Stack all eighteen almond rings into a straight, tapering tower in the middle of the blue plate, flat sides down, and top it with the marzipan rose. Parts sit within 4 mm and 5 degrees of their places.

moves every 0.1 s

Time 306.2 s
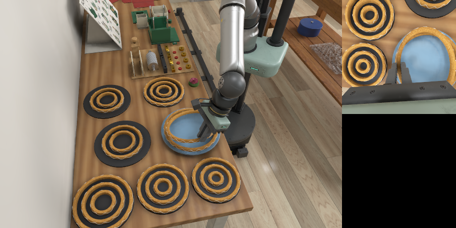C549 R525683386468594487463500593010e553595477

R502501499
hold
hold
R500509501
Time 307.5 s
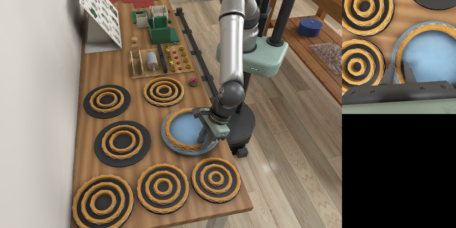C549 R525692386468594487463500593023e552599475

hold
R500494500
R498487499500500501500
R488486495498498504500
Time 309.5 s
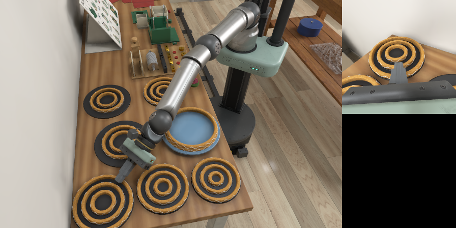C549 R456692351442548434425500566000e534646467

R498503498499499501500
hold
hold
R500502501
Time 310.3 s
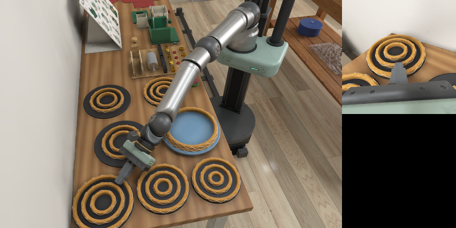C549 R455695351442547433425500566000e534648466

R502502505504500496500
R504502510507500494500
R506502513509500492500
R506502515510500491500
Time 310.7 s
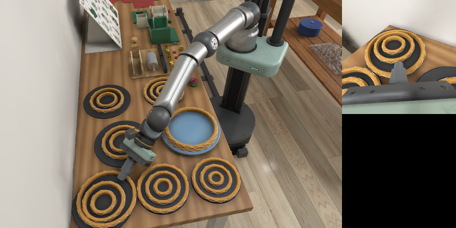C549 R457696356447560440425500566000e531644469

R507502516510500491500
R509500518507500493500
R509499521504500497500
R507500520
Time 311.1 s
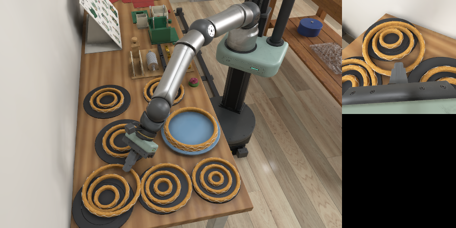C549 R461696364452569446425500566000e528634474

R506502515
R503502508
R501502503
R500502501500500499500
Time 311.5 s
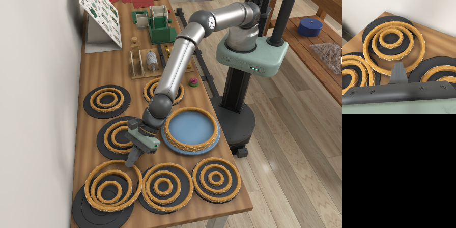C549 R462696367452569445425500566000e527627476

hold
hold
hold
R500497500
R499492500501501500500
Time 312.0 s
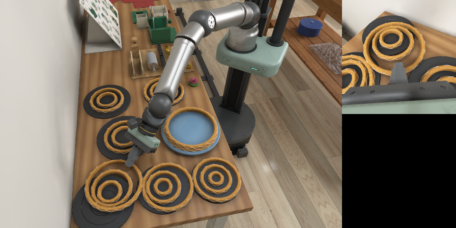C549 R462695367453569446425500566000e527626477

R495487501499504501500
R491487501497508502517
R485488503497512504500
R480488504496515505500
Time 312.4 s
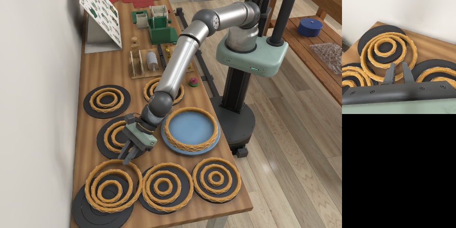C549 R457690368442565451435500576017e530624475

R477489505496516505500
R476493506496516506500
R478501506497516506500
R481507506497516506500
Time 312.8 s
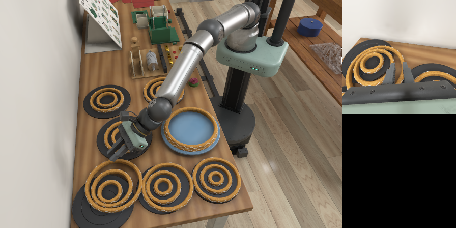C549 R448688371429558461452500588017e535631469

R486512505497514506500
R493513503498512506500
R497511501499509504500
R498508501500506503500
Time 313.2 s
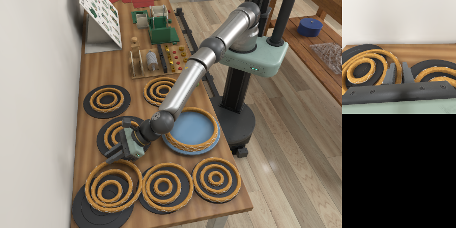C549 R444693372418551474469500595017e538647464

hold
hold
hold
R500501500
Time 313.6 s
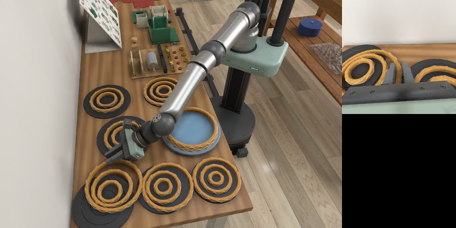C549 R443693372417550476472500596017e538651463

hold
hold
R501502500
R501504499
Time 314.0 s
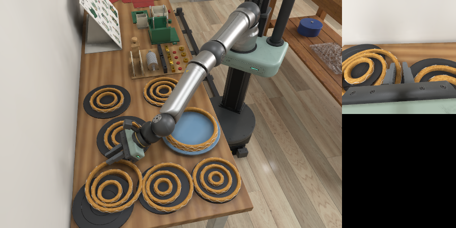C549 R444694372417550476472500596017e538650463

R501506499
R501509500
R500506500
R500503499
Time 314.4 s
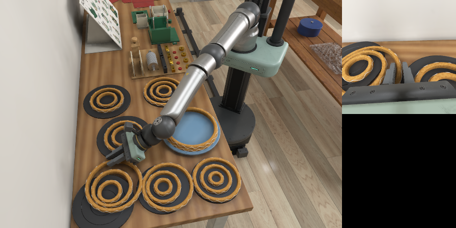C549 R444697372417550476472500596017e539654463

R500501500
hold
hold
R500500500500500500491
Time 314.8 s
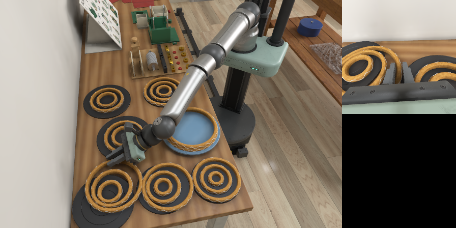C549 R444697372417550476472500596017e539654463

hold
hold
hold
hold
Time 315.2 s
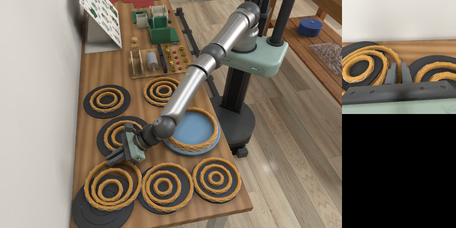C549 R444697372417550476472500596011e539654463

R500500500500500500497
R500500500500500500497
R500500500500500500497
R500500500500500500497
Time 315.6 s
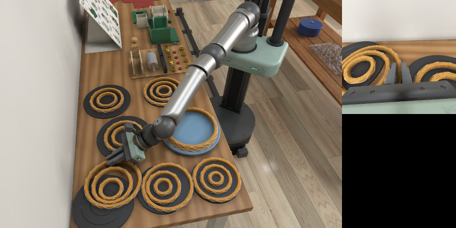C549 R444697372417550476472500596011e539654463

R500500500500500500497
hold
hold
R500489500
R501479501
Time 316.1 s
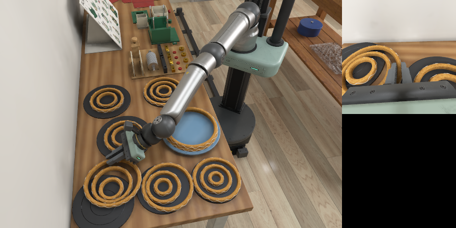C549 R444696372417550476472500596011e539652463

R505476505499499500500
R510481508499498500500e502443507
R517482514500497500500
R525485521500497499500
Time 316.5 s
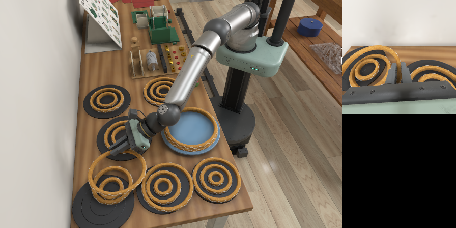C549 R448687376418550473469500595010e540629466

R531486526500497499500
R534488529500496500500
R536490531501496500500
R537492533501496499500e527456516
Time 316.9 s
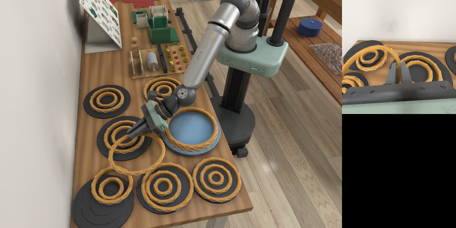C549 R465680390420550467462500593010e553603471

R537493533500496499500e524461519
R537494532500496500500e522465520
R538495531501496500500e518469522
R537496531501496500500
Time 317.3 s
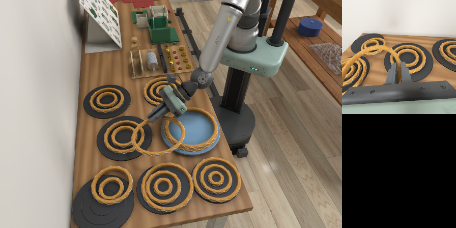C549 R479677403422550462457500590010e563587480

R538497532500496500500
R538499531500496500500
R536501530500496500500
R532503526500496500500
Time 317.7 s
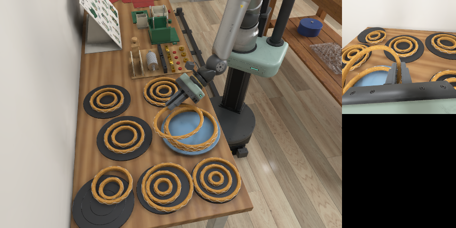C549 R497677419425550457450501587010e568576491

R526505521500497500500
R517508513501498500500
R509508507
R504505503500499500500
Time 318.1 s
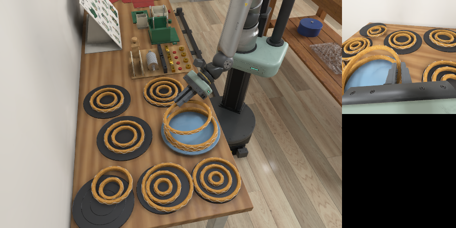C549 R504679424426550455448500585009e570574494

hold
hold
hold
hold
R502506500
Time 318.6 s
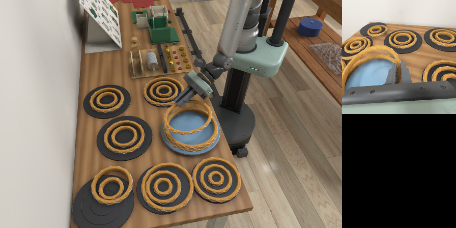C549 R504680424426550454447500585009e570574495

R504513501
R502518501
R500517501
R500511500
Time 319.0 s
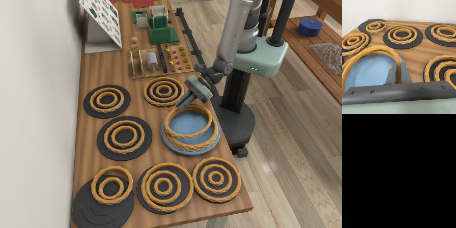C549 R505686425426550454447500585009e568577490

R501505500500501500514
hold
hold
hold
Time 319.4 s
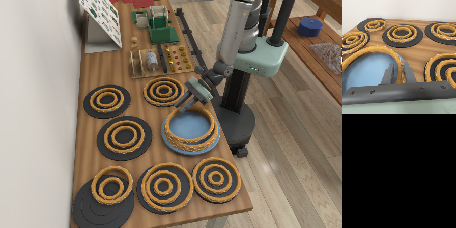C549 R505688425426550455448500585023e567578489

hold
hold
R500494500
R500487500500500499500
R499481502502500496500
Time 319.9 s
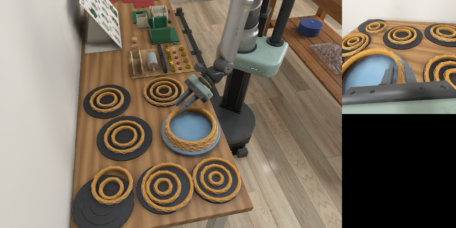C549 R505684425427551455448500585023e568576491

R498479504505501493494
R497476507506503490500
R497475509506503489500
R495475511506502489500
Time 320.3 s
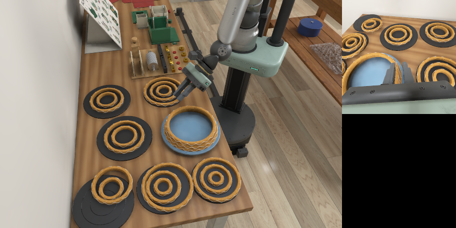C549 R504673428434565463451500587017e573569501

R494477512506502489500e500488524
R493479512505503489500e490490526
R490487517506503488500e484494523
R488499524508502486500
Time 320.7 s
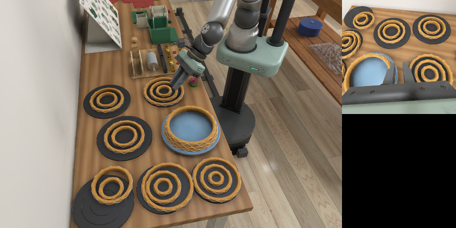C549 R500666435445579472455501589017e571565512

R489515523508503485500
R494531517507503484500
R498540510507503484500
R500542508507503484500
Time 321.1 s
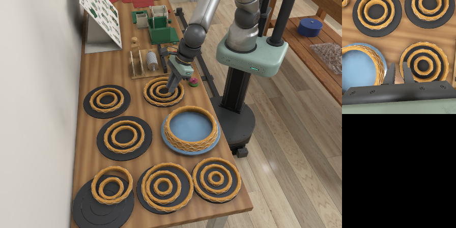C549 R497679442465592484459501591017e558568512

R502539505507503485500
R502534503506503487500
R502527501504502490500
R501519501502501493500
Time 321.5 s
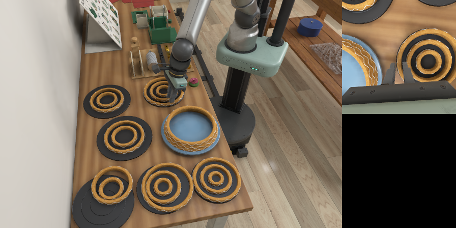C549 R498693443482598492463500593017e545576507

R501511501501501496500
hold
hold
hold
R501506500
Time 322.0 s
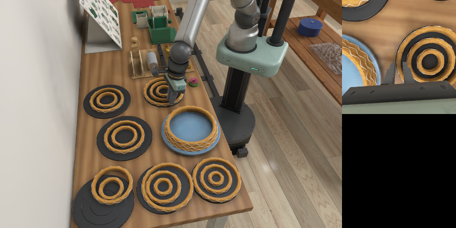C549 R498695443484598493464501593017e543578506

R501511500
R500509500
R499504500
hold
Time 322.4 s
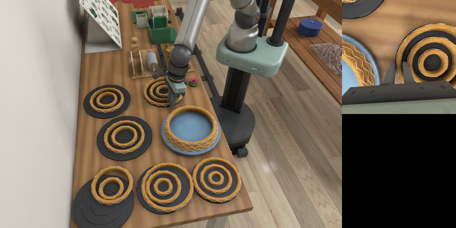C549 R498698443484598493464501593017e542580505

hold
R500499500501500500491
hold
hold
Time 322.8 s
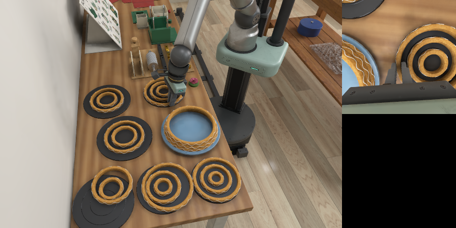C549 R498698443484599494464500593012e542580504

R500500500
hold
hold
R500490500
R500479500
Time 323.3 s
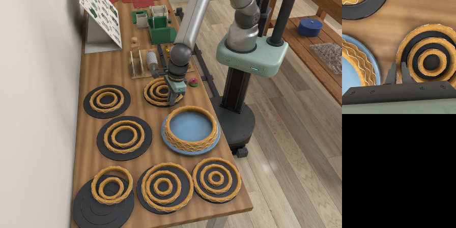C549 R498695443484599494464500593011e542579505

R501473498
R504472493
R508470482
R513471472
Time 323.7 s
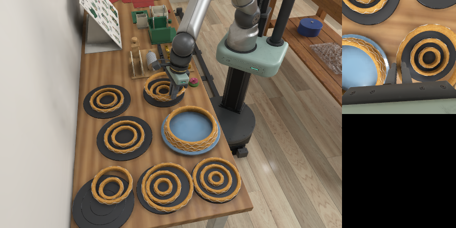C549 R501683438484599494464500593011e546575508

R517477464
R519483460
R519490458
R520494458
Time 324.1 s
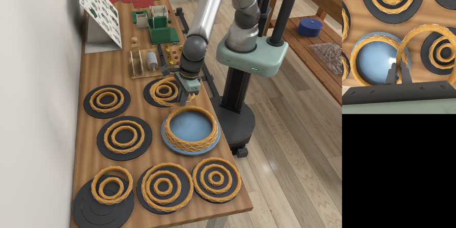C549 R509676420484599494464500593010e549578500

R520497457
R520499457
R519501457
R519503458499499501500
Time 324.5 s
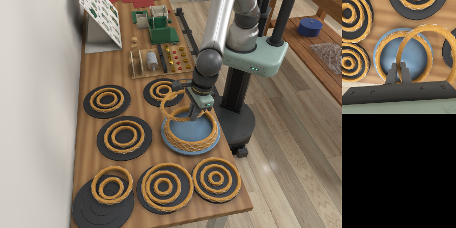C549 R518676401484599494463500593010e551586488

R518505463
R515506469
R510506478
R506505486
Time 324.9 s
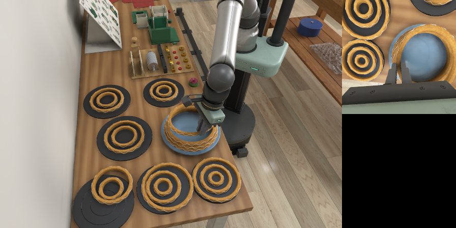C549 R524678389484598493463500593010e553594478

R503502494
hold
hold
R500500500
R500502500
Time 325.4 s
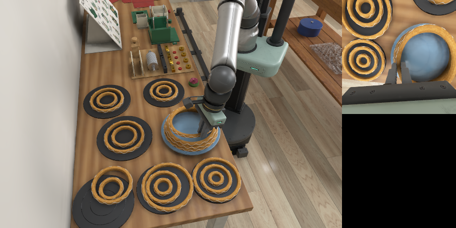C549 R525679388484598493463500593010e553596477

R500509500
R500515501
R501517501
R501514500500501500500
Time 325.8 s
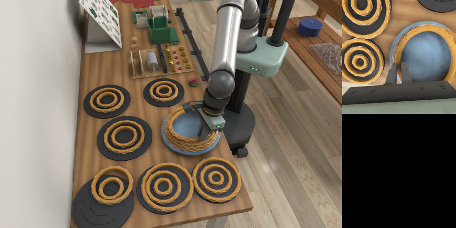C549 R525684388484598493463500593010e553597476

R500508499
R500504500500500499513
hold
hold
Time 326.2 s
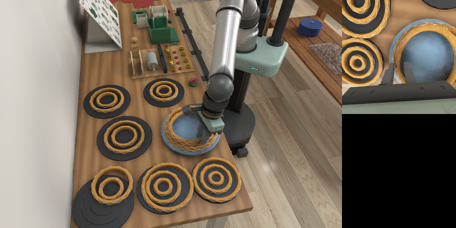C549 R525687388484599493463501593023e552598475

hold
hold
hold
R500493500
R498487499500500501500
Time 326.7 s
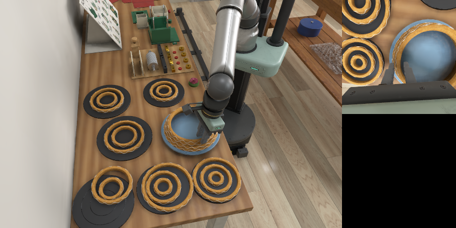C549 R525685388484599493463501593023e553598475

R491485495500501503500
R481488490499501505494
R470493484497502507500
R461497479497502509500
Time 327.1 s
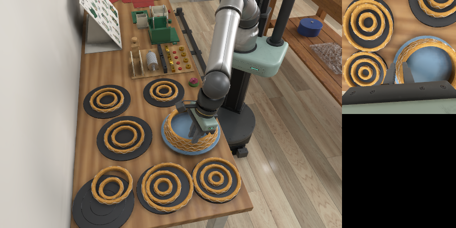C549 R515680382476597491466500594017e553600473

R459502477497502509500
R459507478497503510500
R460512479496503510500
R463518480496502509500
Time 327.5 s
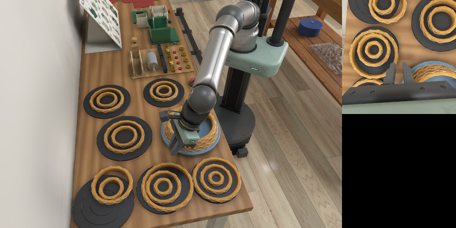C549 R497684373462592488469500595017e550616465

R470521484497502509500
R479523488498502508500
R488520493498501506500
R494515497
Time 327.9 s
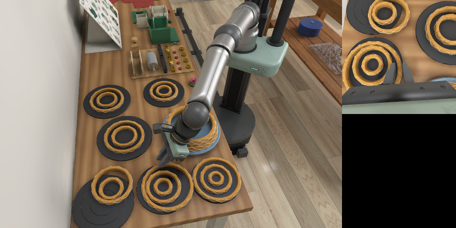C549 R489692368453587486472500596017e550631460

R499507499499500502500
hold
hold
hold
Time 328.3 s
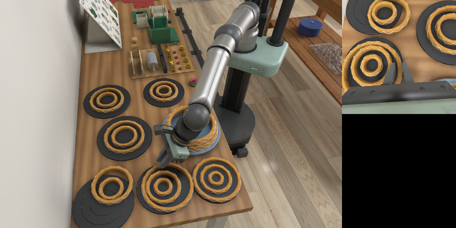C549 R489694368452586486472500596017e550631460

R500502501
R500504502
R500507501
R500508500
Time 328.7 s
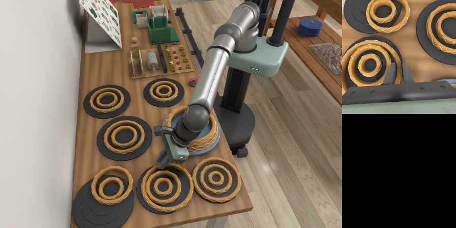C549 R489696369452586486472500596017e550631460

R501507500
R500503500
R500501500
hold
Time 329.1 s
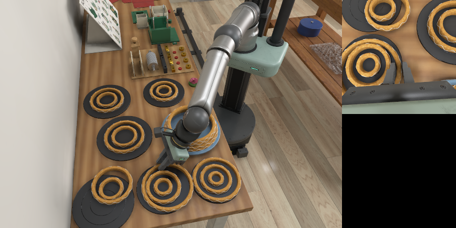C549 R489698369452587486472500596017e550631460

hold
R500500500500500500492
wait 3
R500500500500500500497
hold
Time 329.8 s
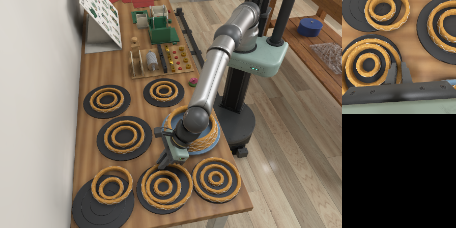C549 R489698369452586486472500596011e550631460

hold
R500489500
R501478501
R502473504
